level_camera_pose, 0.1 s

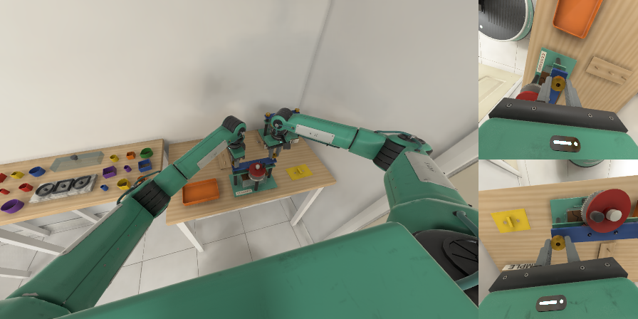R 172 582 542, 0 100 0, -94 0 -35, 27. L -20 582 491, 0 100 1, -41 -1 91, 27. Base. Camera 1586, 0 75 66, 100 0 0
R543646386500600500406500465027 L495645373500600501459499591027 B500500500

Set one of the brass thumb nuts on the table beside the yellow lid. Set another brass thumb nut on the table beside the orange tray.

R543640385500600500405500468001 L495641371500600501460499591000
